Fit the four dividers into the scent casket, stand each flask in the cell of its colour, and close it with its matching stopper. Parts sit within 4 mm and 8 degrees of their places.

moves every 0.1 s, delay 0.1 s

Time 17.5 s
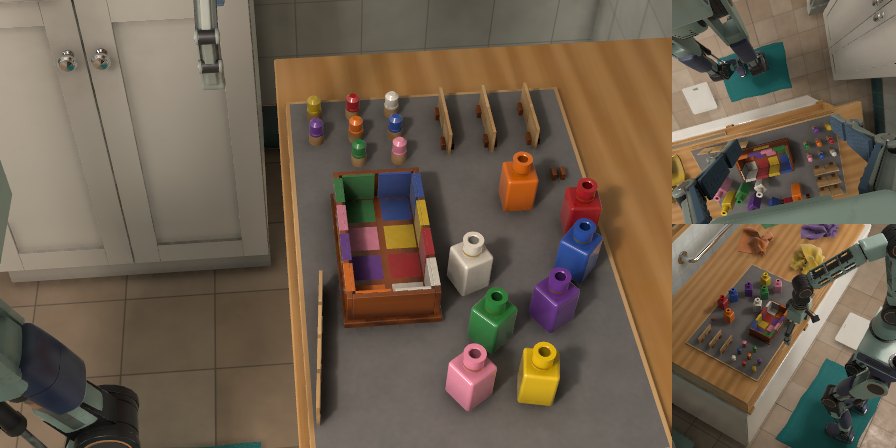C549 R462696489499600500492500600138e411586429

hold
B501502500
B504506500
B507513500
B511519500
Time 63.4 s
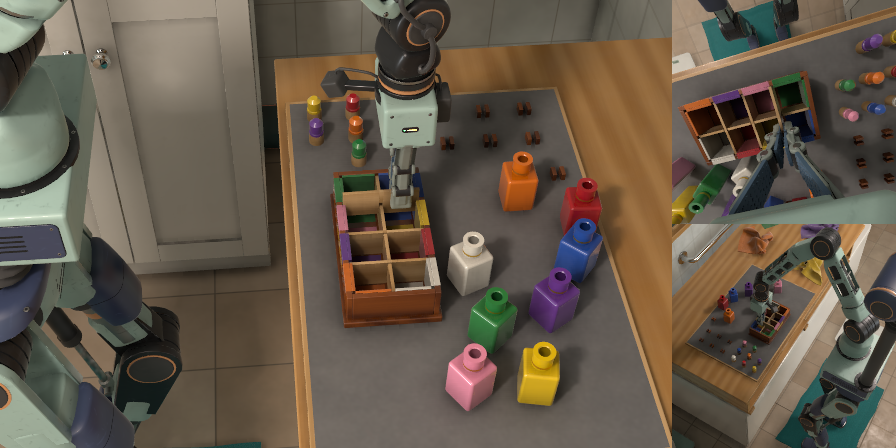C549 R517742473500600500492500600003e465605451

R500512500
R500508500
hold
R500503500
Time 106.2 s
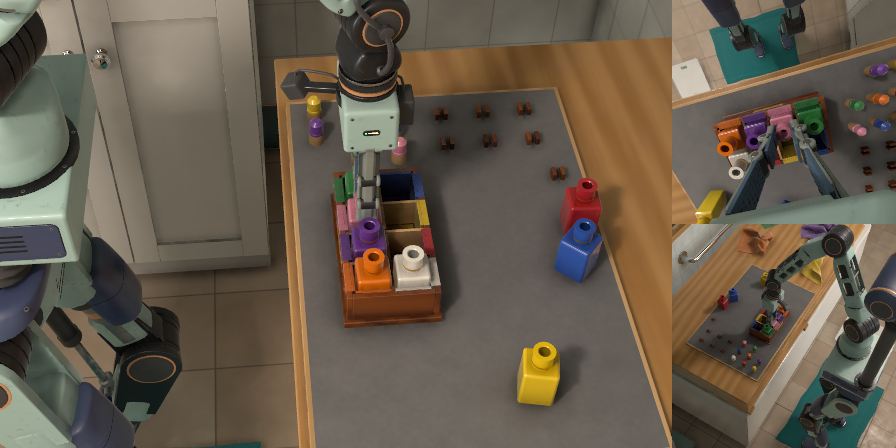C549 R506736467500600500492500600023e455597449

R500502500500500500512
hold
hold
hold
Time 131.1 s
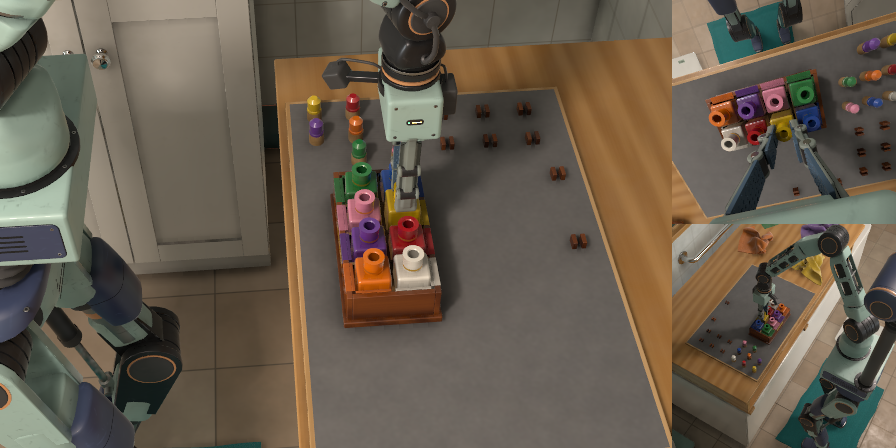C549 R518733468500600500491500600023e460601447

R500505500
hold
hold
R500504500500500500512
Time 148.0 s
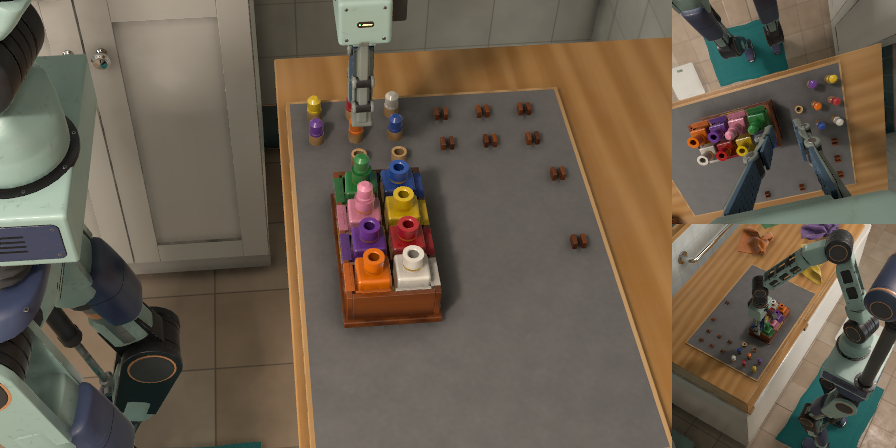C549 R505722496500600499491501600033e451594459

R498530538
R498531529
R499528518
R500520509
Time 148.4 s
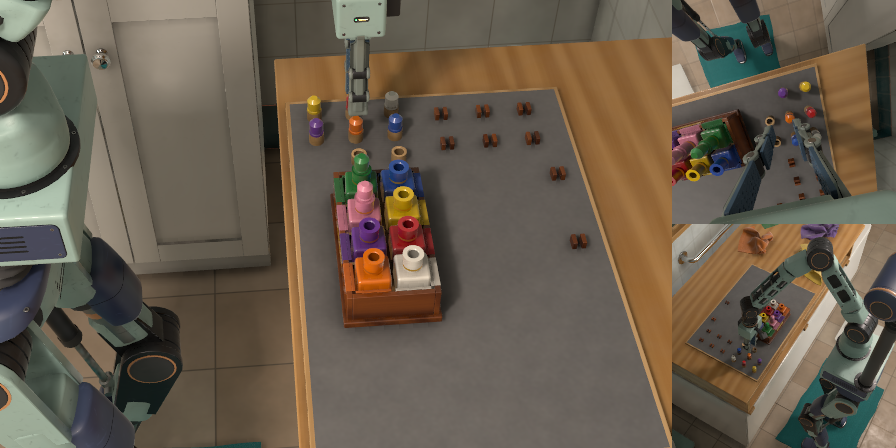C549 R504735513500600499491501600033e462602469

R500512503
R500506500
hold
hold
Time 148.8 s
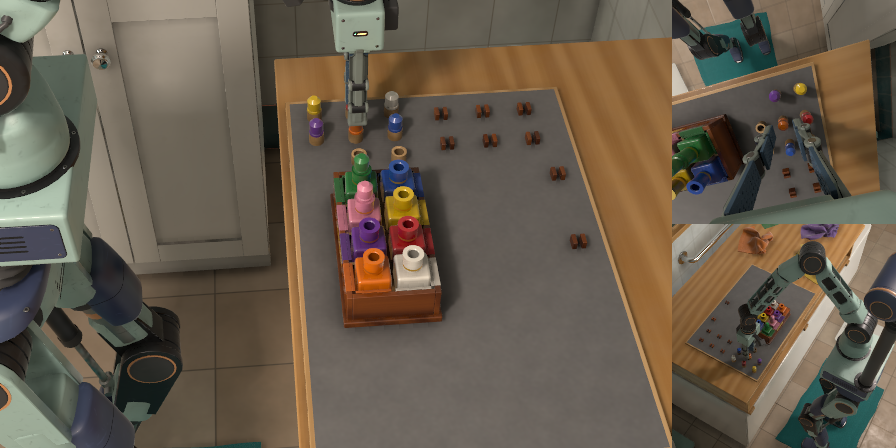C549 R504742515500600499491501600033e465605472

hold
hold
R500506499
R500512498
R500514499
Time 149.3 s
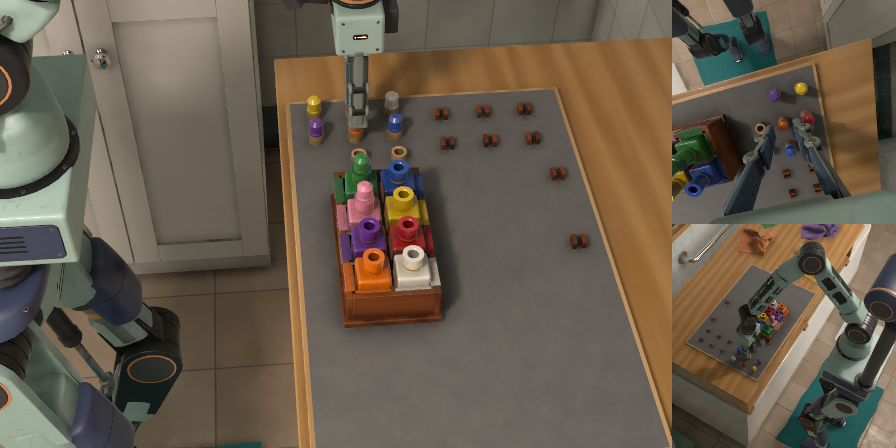C549 R504744515500600500491500600033e466606472

R500513500
R500510500
R500507500
hold
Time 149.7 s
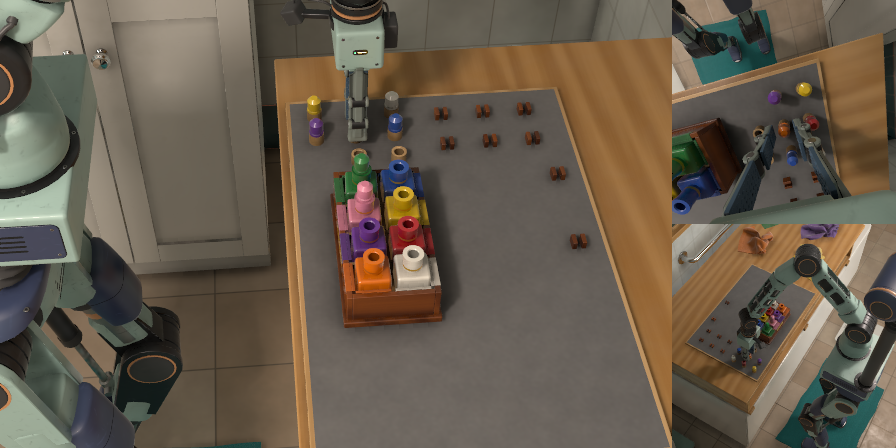C549 R504749514500600500492500600033e469609474

hold
R500500500500500500477
R500500500
hold
hold
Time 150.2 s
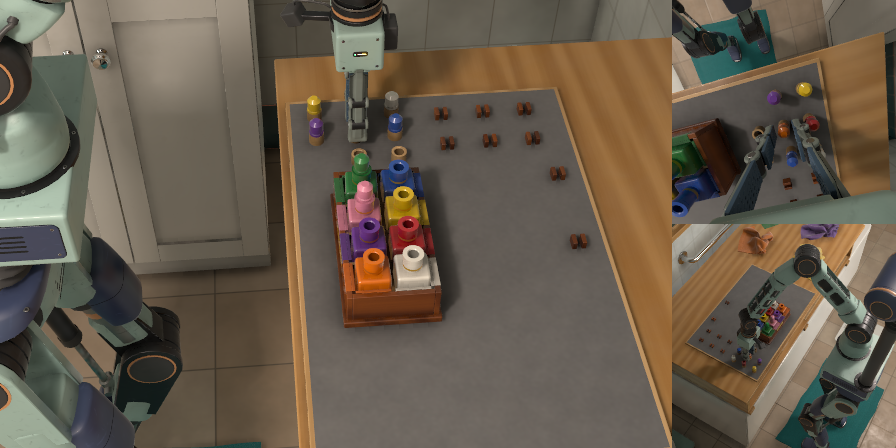C549 R504749514500600500491500600025e469609474

hold
hold
hold
hold
R500490500
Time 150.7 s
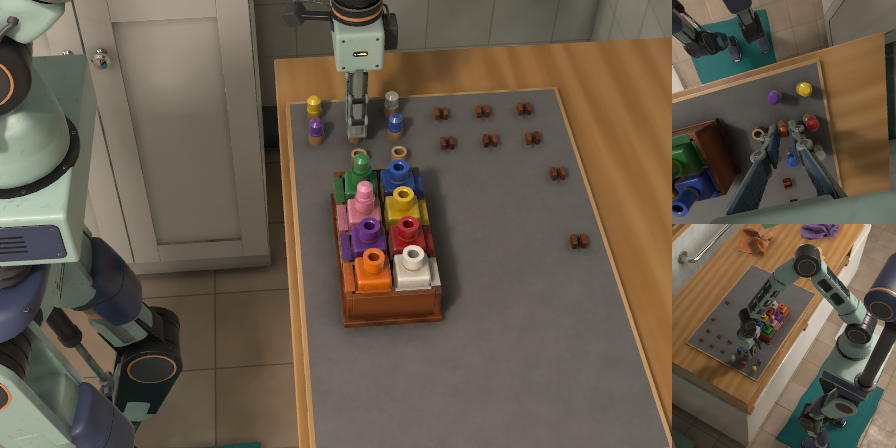C549 R504749514500600500492500600017e469609474

R500478499
R500465496
R500457490
R501456480e475478475
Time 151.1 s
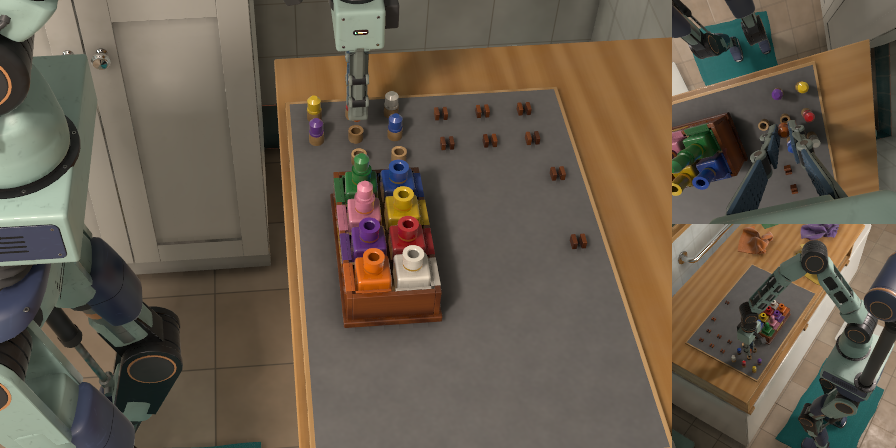C549 R504737513500600500491500600017e464604471

R502461471
R503468462
R502476456
R502485453
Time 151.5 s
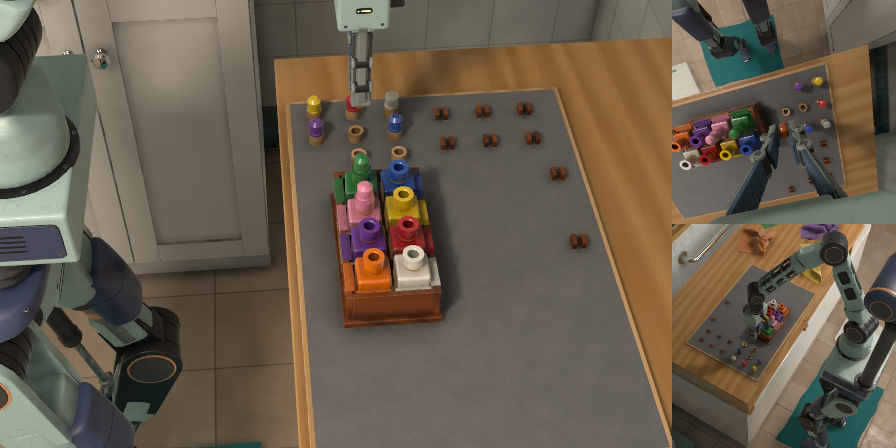C549 R505723502500600500491500600017e452595461

R503489450
R504492449
R503494449
R503495449
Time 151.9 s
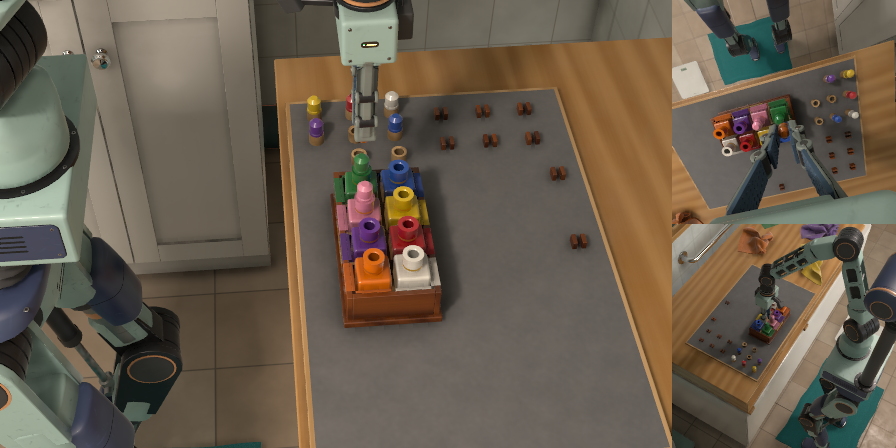C549 R506717478500600501491499600017e443591453

R503494449
R503495449
R503498452
R503502459e500502485
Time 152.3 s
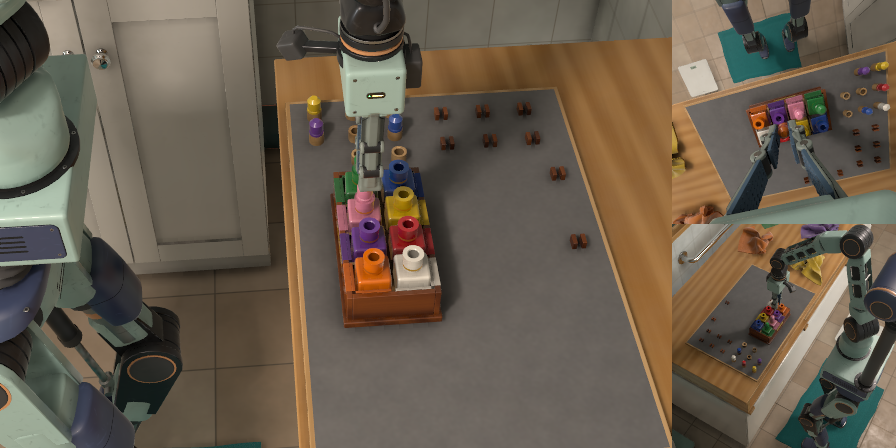C549 R507715455500600501491499600017e439589448

R502506468e502503486
R501508481
R500508492
R500505498
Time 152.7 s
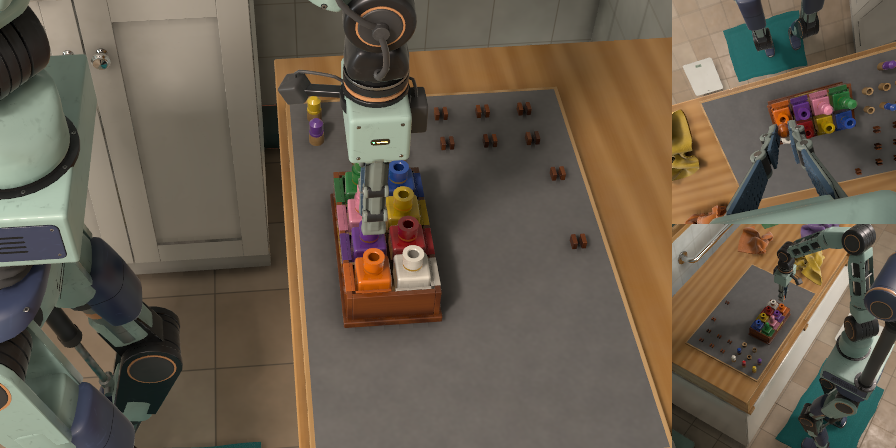C549 R508717444500600501491499600017e440591442

hold
hold
hold
hold
R500509500
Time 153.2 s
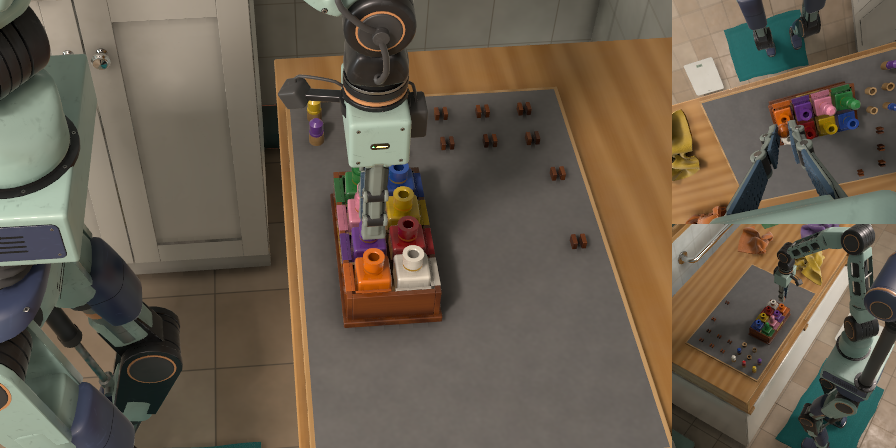C549 R507718443500600500491500600017e440591442

R500518500
R500521501
R500517500
R500513500
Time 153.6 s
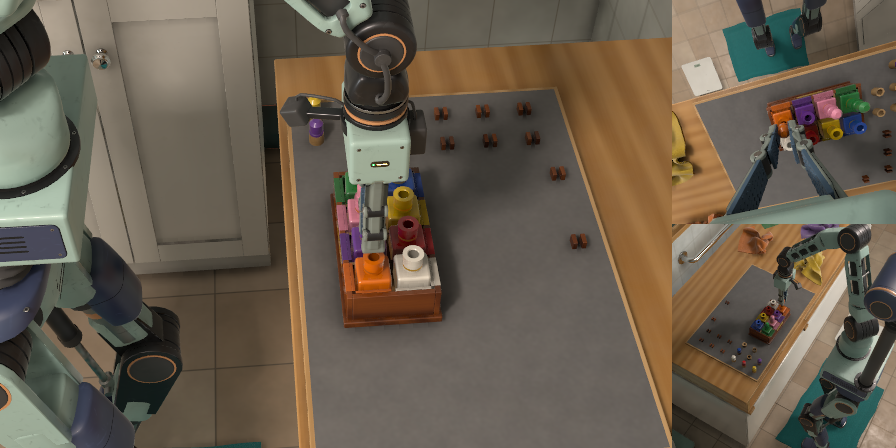C549 R507725444500600500491500600017e444593440

R500511500
R499513500
R498520500
R497524500
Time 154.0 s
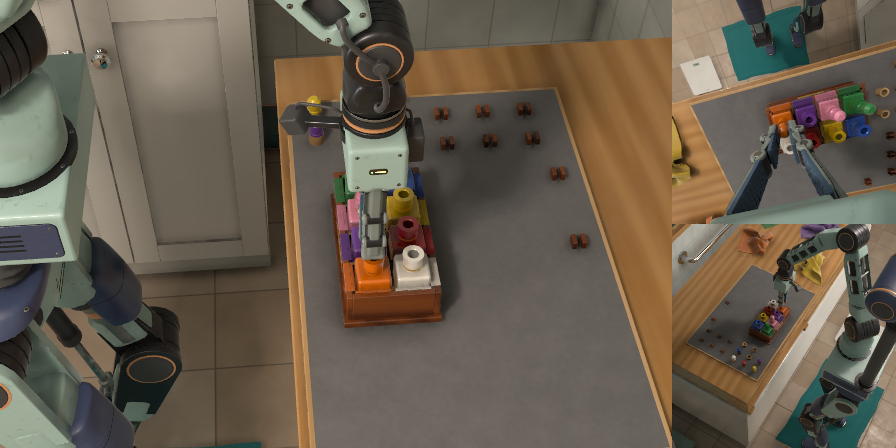C549 R508727444501600500491500600017e447594439

R496528500
R503502500500500500500
hold
hold
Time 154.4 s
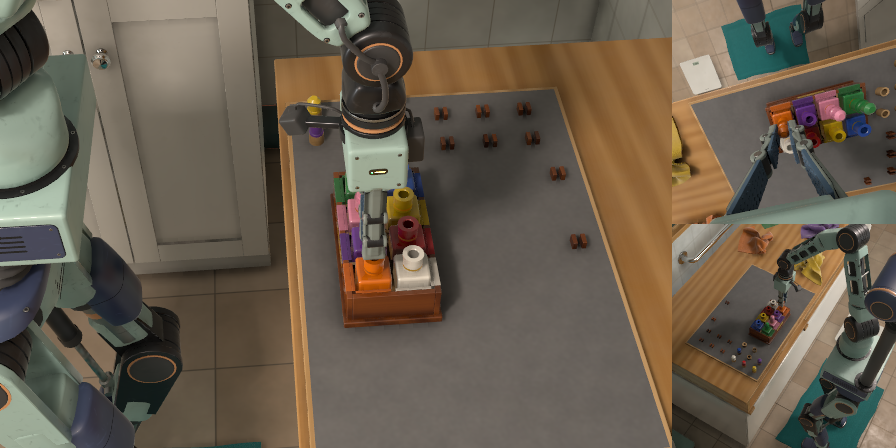C549 R509727443502600500491500600017e446594440

hold
hold
hold
R500501500
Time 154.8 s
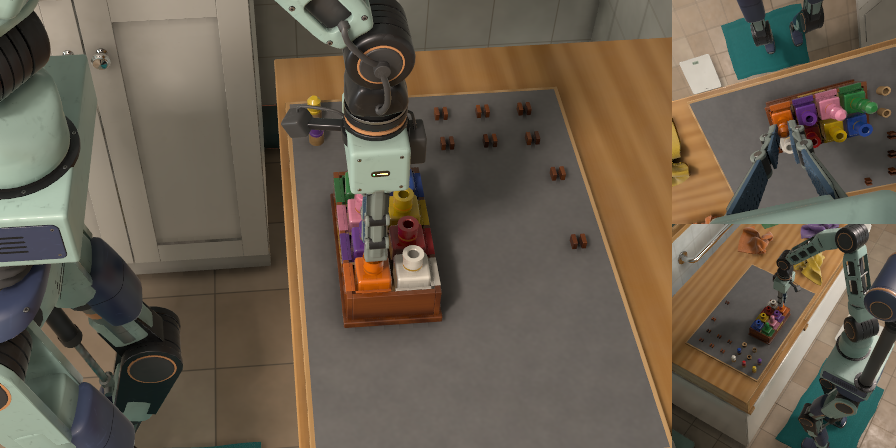C549 R508728444501600500491500600017e446594440

hold
hold
R500501500500500501512
hold
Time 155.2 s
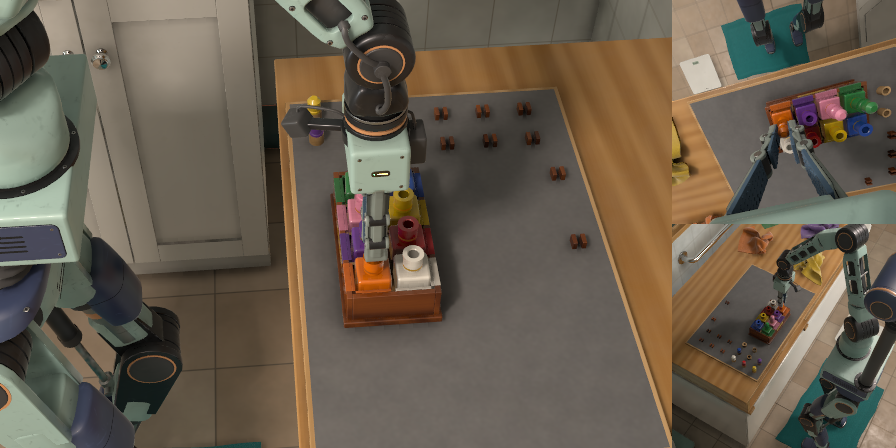C549 R508728443501600500491500600017e447594440

R500501500500500500500
hold
R500498500
R500493500
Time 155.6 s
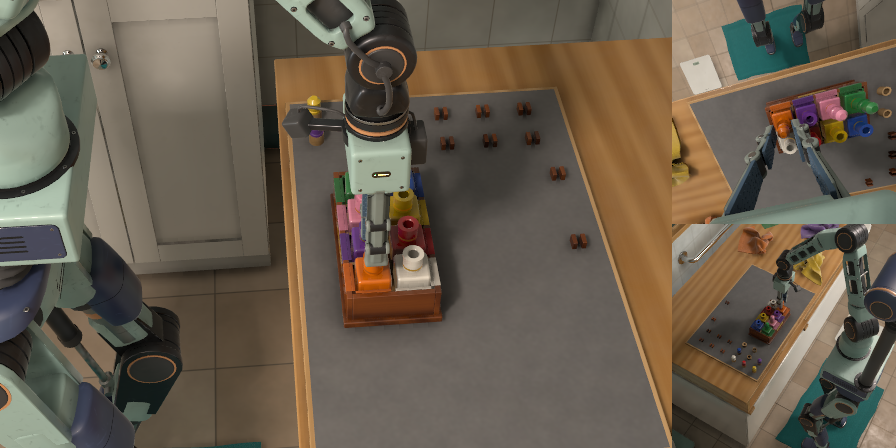C549 R508728443501600500491500600029e447595439

R500488500
R500484500
R499484500500500501500
R499488500
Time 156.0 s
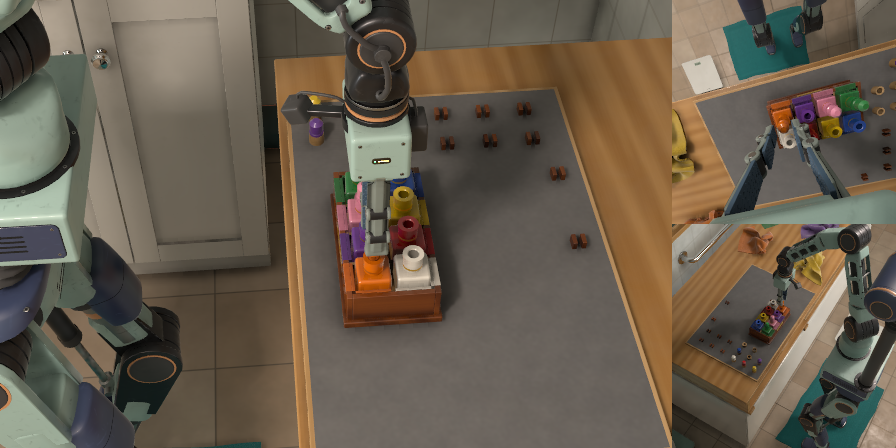C549 R508722444501600500491500600029e444593441

R499493500
R500497500
hold
hold
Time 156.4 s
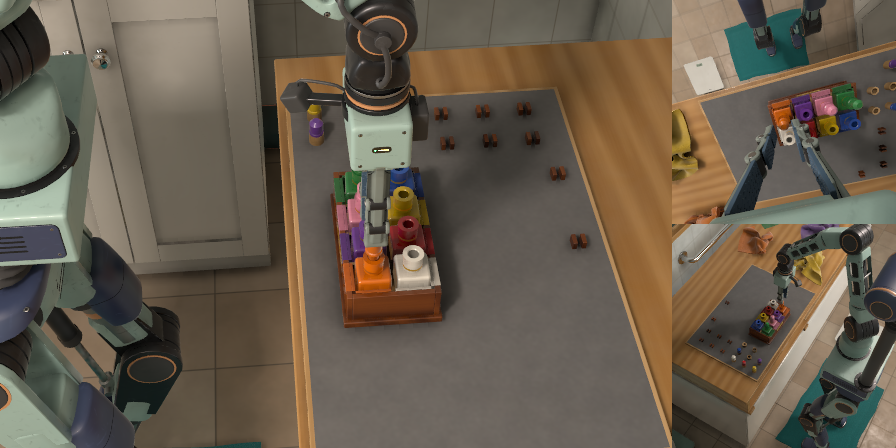C549 R508720443500600500491500600029e442592442

R500500500500500500471
hold
hold
hold
hold
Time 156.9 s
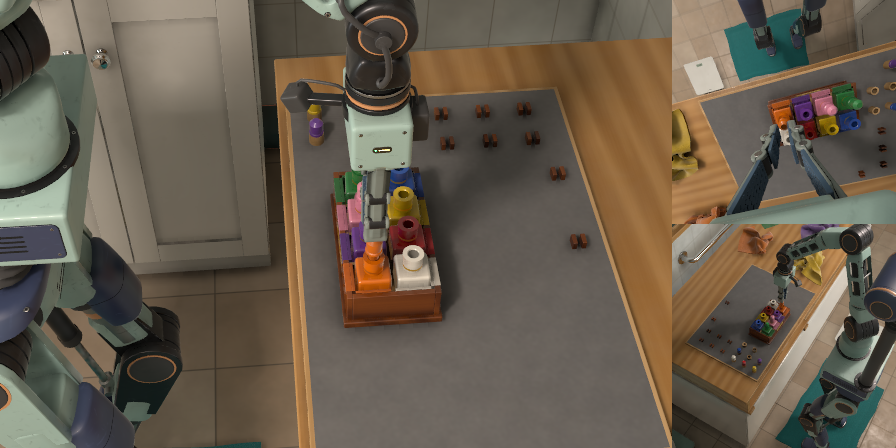C549 R508720443500600500491500600009e442592442

hold
R500501500
R500506500
R500512500
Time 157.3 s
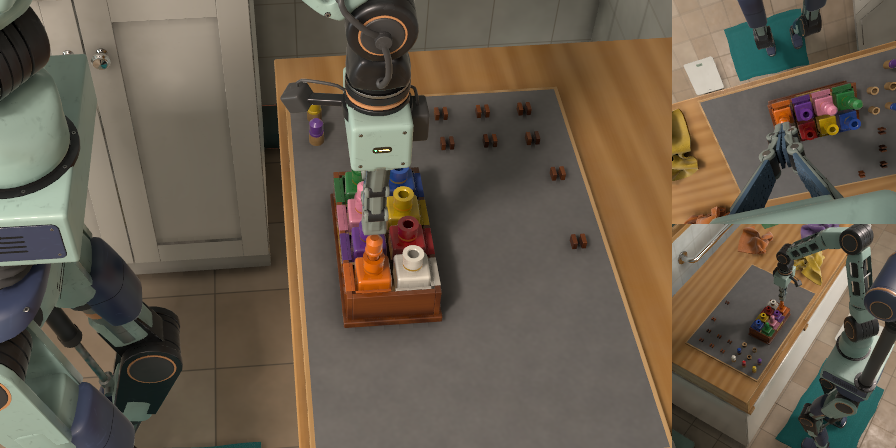C549 R508720443500600500491500600000e442592442

R500513500
R500511500
R498511500
R498514500
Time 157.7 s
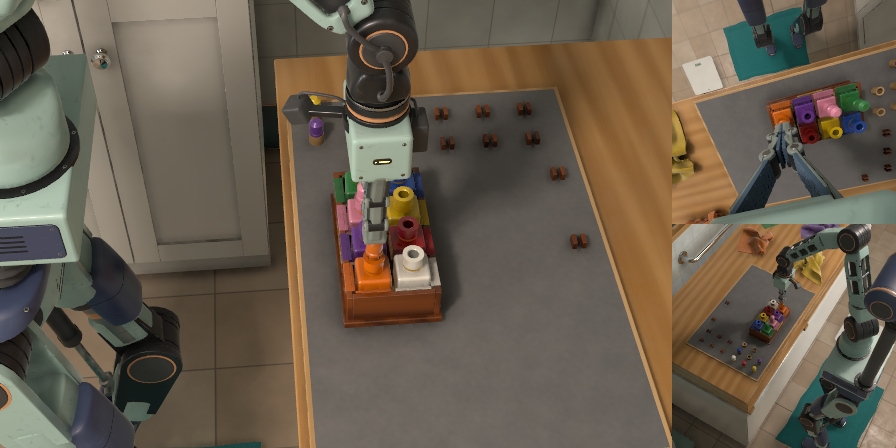C549 R508724443500600500491500600000e444593441

R498515500
R497515501
hold
R498512501501500502500
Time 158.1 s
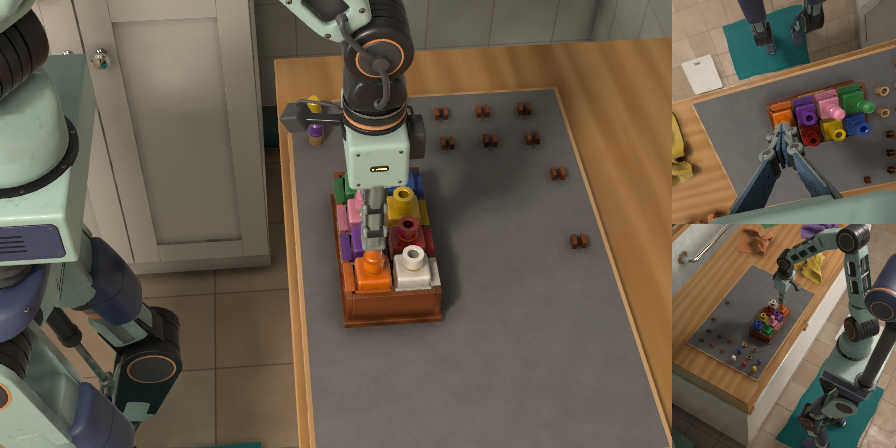C549 R508726443501600499491501600000e446594440

hold
hold
R498505500
R498499500
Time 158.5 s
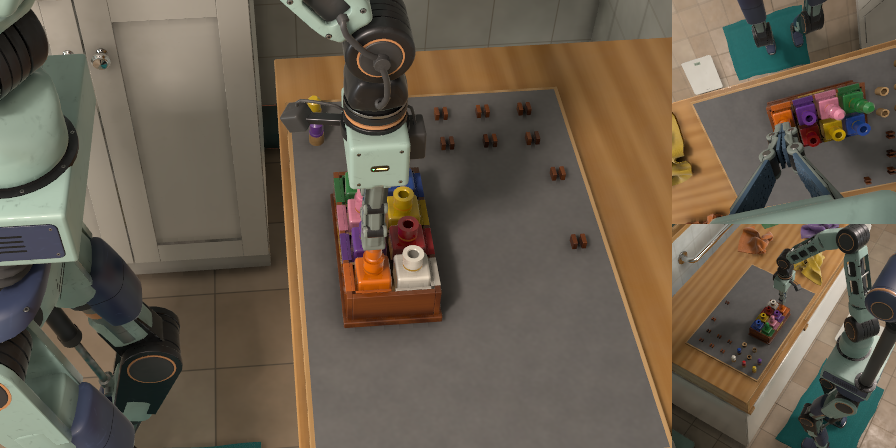C549 R508726443501600499491501600000e446594440

R499492500
R501486500
R502487500
R501492500
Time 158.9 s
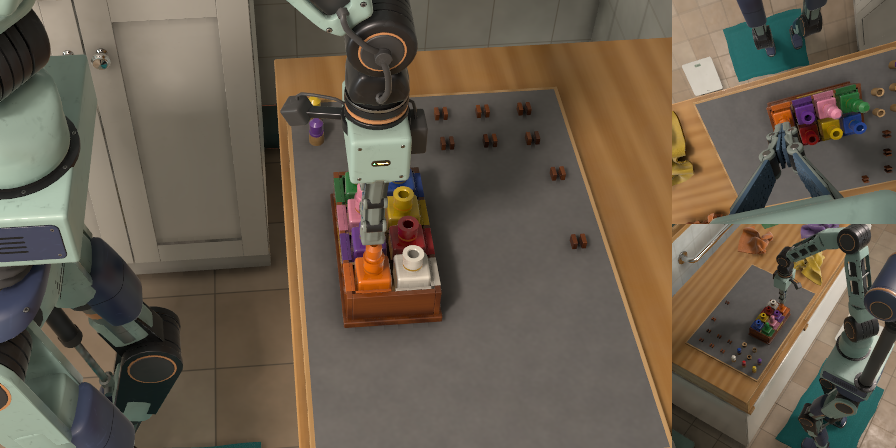C549 R508723443500600500491500600000e444593441

hold
hold
hold
R501497509500500500533
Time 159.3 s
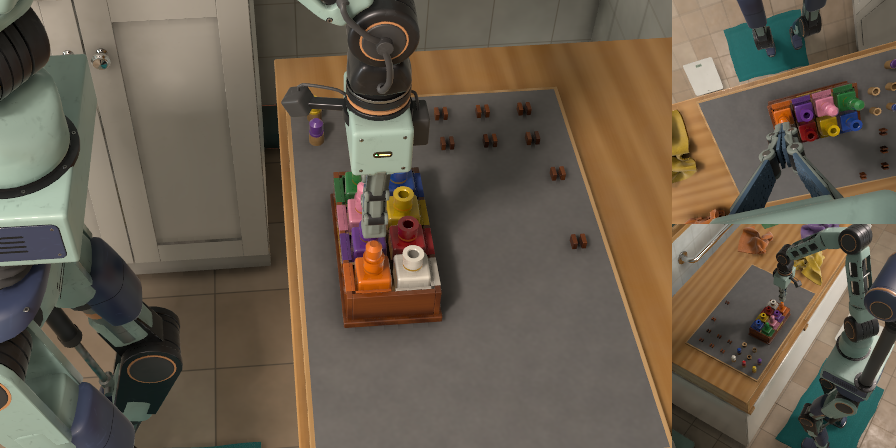C549 R508721443499600500491500600000e443592441

R502495520
R504497534
R506501545
R507504552e514503512
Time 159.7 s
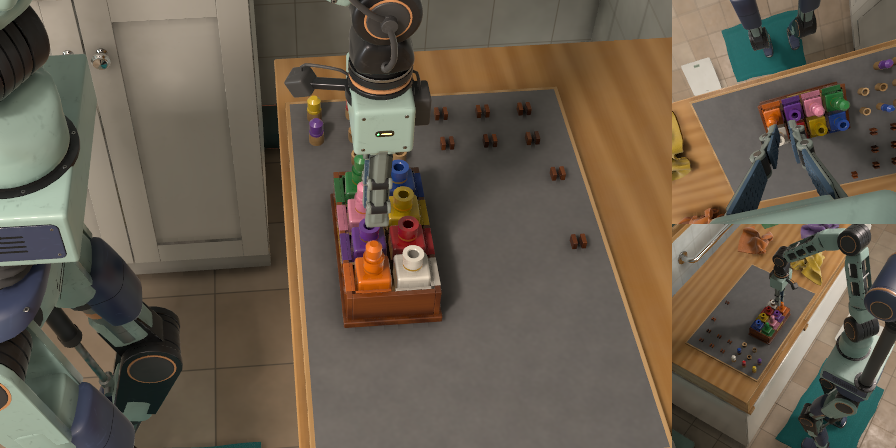C549 R509720449499600500491500600018e443592444

R507505552
R507506552
R506506552
R506506552
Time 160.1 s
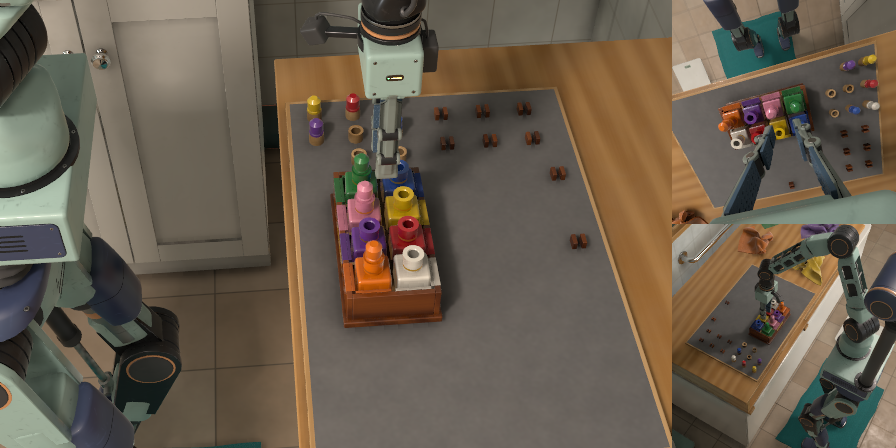C549 R512722474499600499491501600033e450594451

R507507552
R507510551
R506513550
R505519545
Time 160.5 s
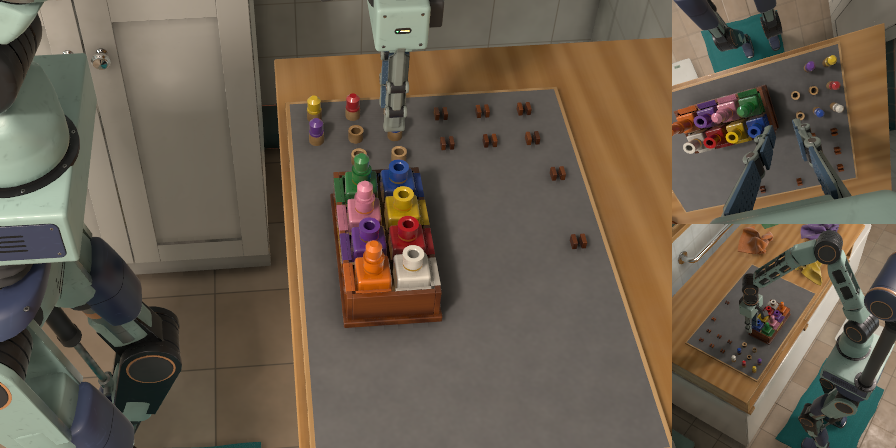C549 R515725497499600499491501600033e459599461

R505525540
R504528527
R502526515e516516509
R501520507
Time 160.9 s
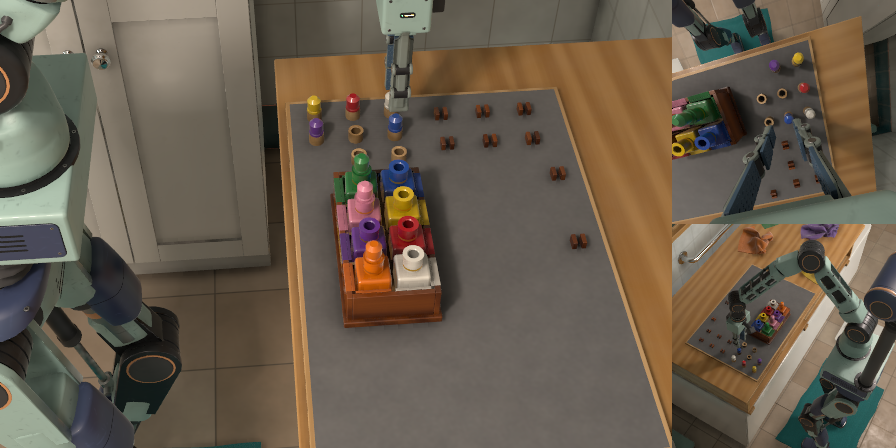C549 R517734513499600499491501600033e468607471

R501512502
R500505500
hold
R500500500
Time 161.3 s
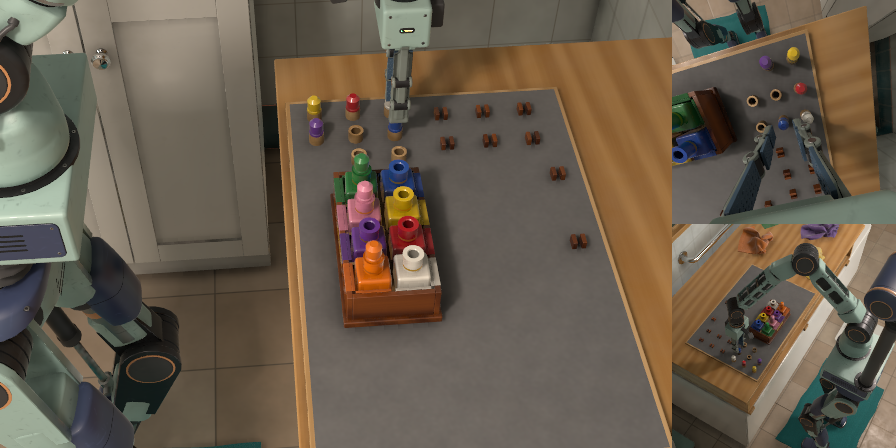C549 R518741516499600500491500600033e472611472

hold
hold
R500506499
R500512499
R500515499
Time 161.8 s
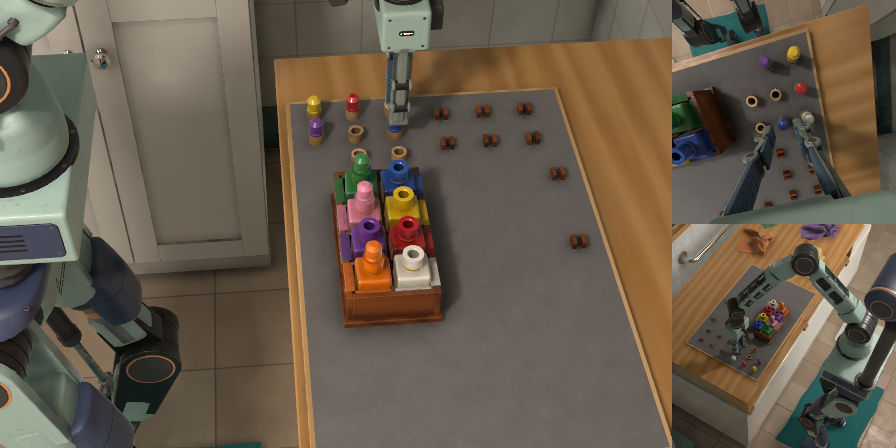C549 R518743516499600500491500600033e472611472

R500514500
R500510500
R500506500
hold
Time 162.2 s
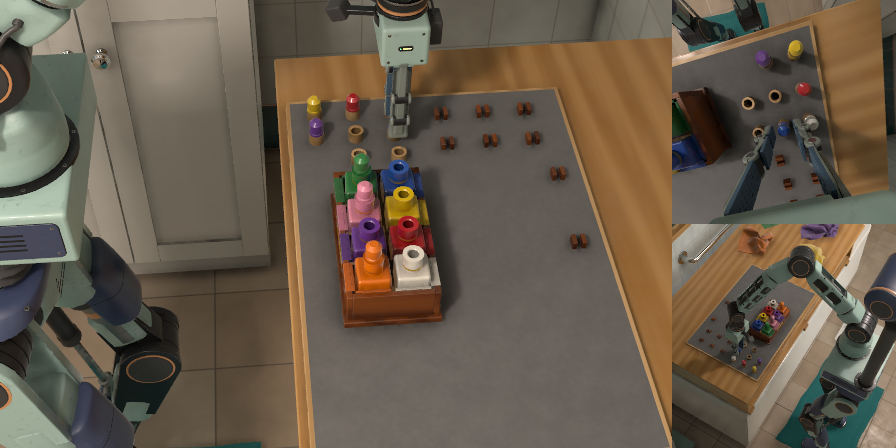C549 R517748516499600500491500600033e474614474

hold
R500500500500500500477
R500500500
hold
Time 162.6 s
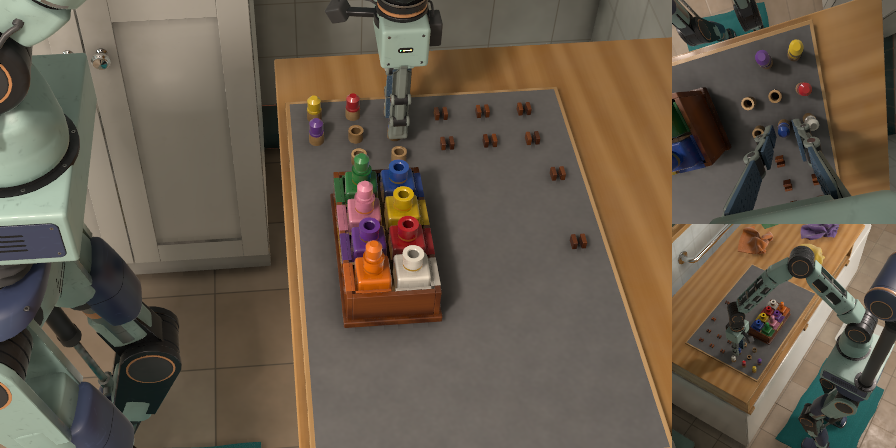C549 R517749516499600500491500600027e475615474

hold
hold
hold
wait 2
R500491500
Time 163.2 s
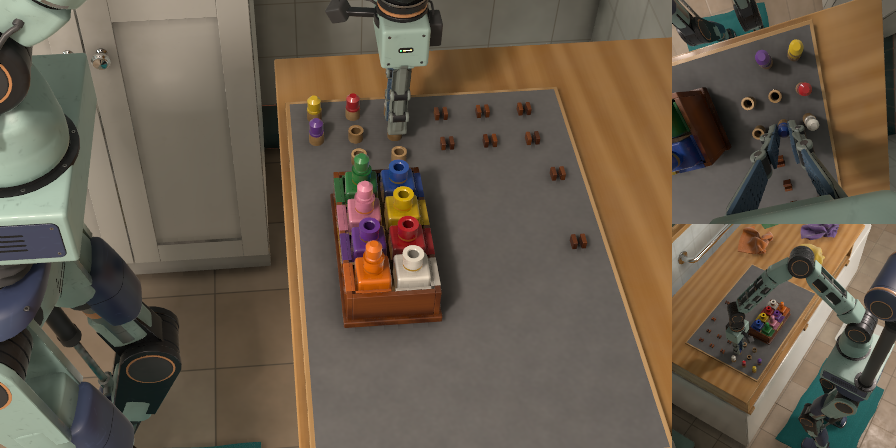C549 R518749516499600500491500600017e475615474

R500481498
R499473490
R499469481
R499468471
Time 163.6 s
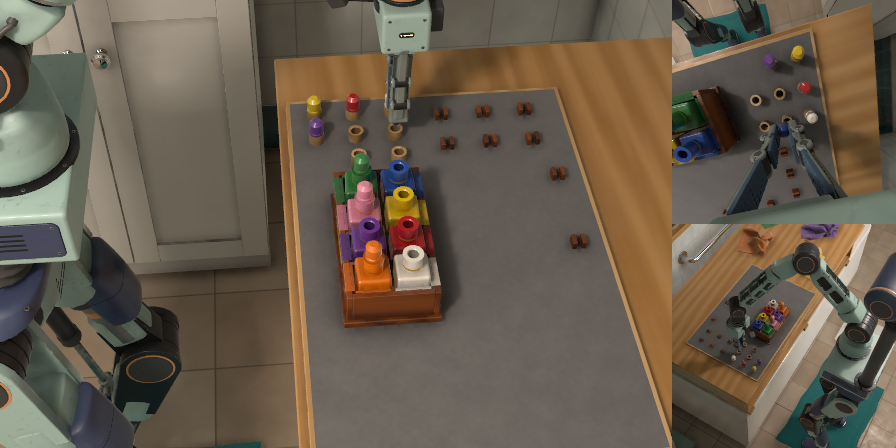C549 R517740513500600500491500600017e471610471

R500470465
R500471461
R500472460
R499474462
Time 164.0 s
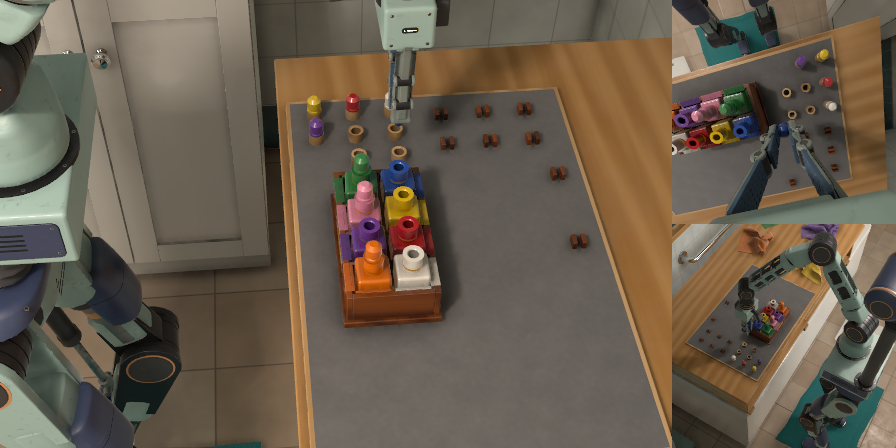C549 R517726497500600500491500600017e462601461

R499477464
R499482469
R500488476e489495488
R500496485
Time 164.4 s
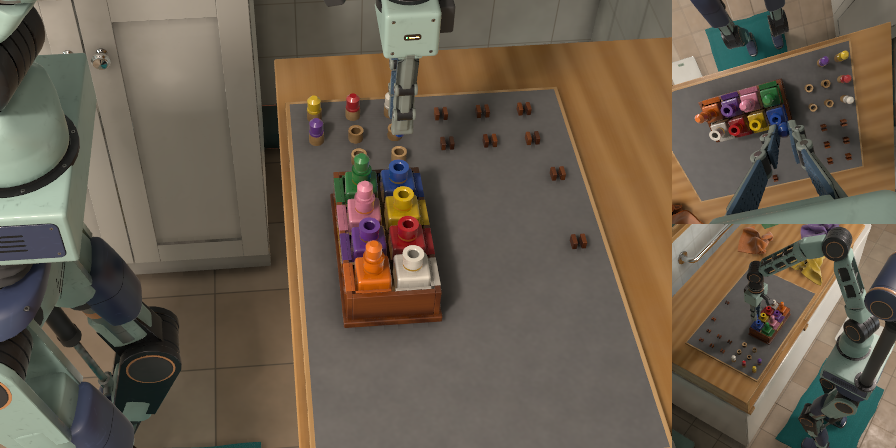C549 R517717483500600500491500600017e453595454

R500502492
hold
R501501499
hold
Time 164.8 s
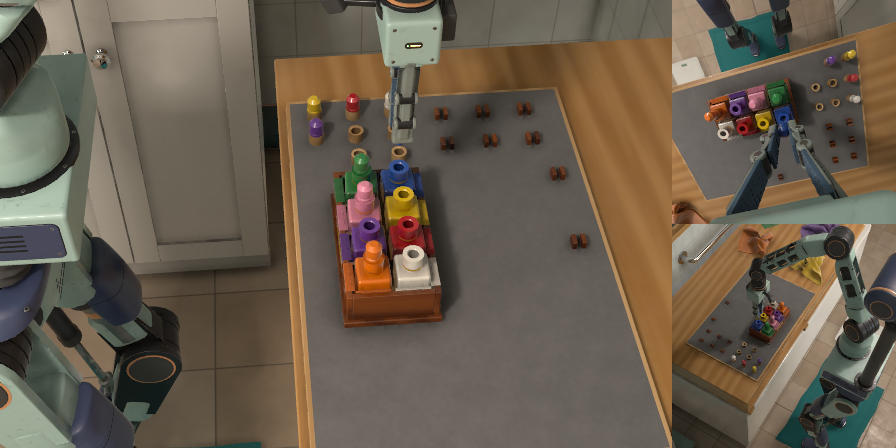C549 R517717480499600500491500600017e452595452

R500500500
hold
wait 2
R500507500
R500515500
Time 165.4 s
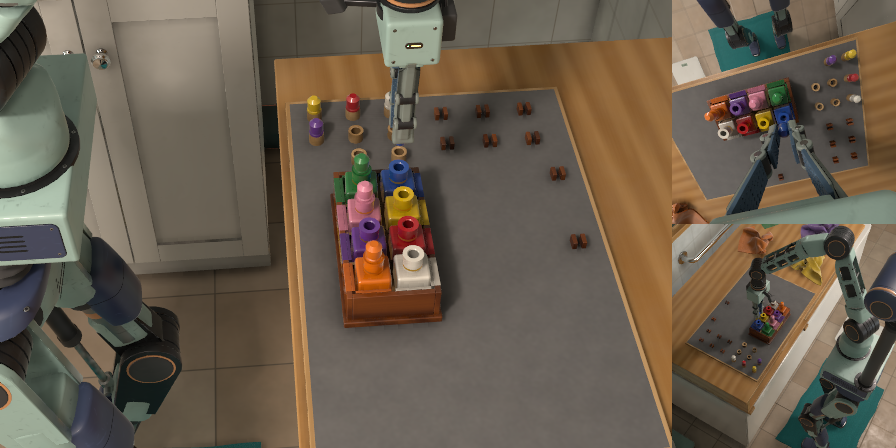C549 R517717479499600500491500600017e452595452

R499519500
R500519500
R500514500
R500510500
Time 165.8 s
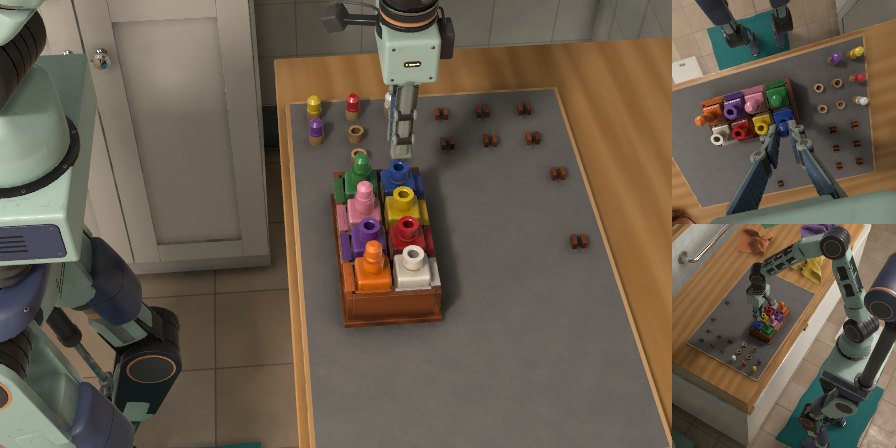C549 R517723479499600500491500600017e456597452

R500509500
R499511499
R498512499
R497515500
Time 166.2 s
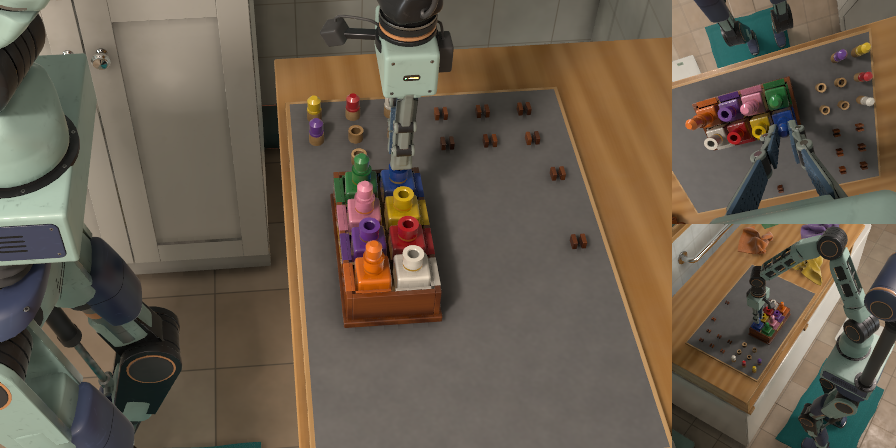C549 R517728479500600500491500600017e458599452

R497516500
R497514500
R497514500500500501500
hold
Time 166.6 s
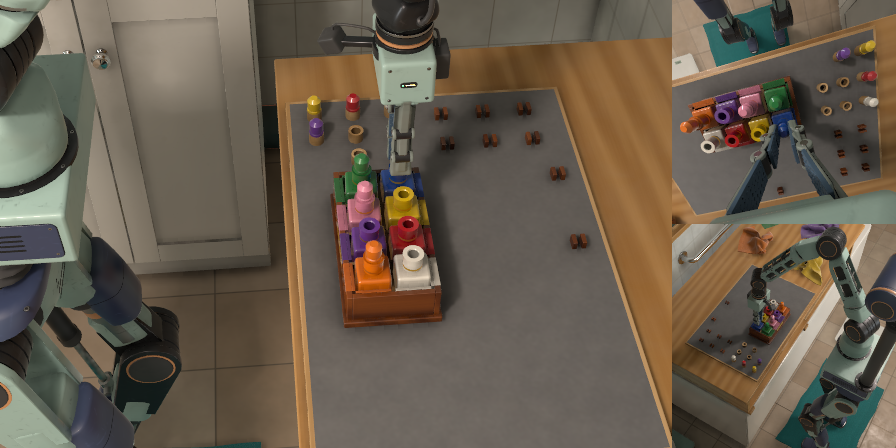C549 R517730479501600500491500600017e459600452

hold
R499507500
R500503500
R500501500
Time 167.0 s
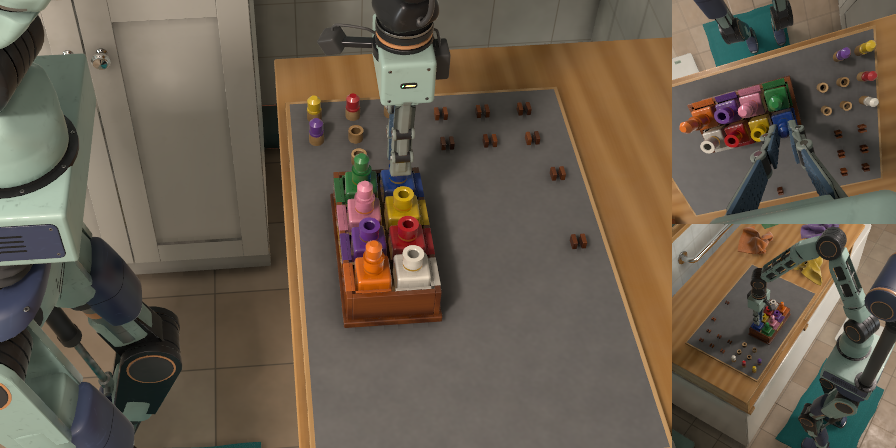C549 R517731479500600500491500600017e459600452

R500500500500500501512
hold
hold
hold
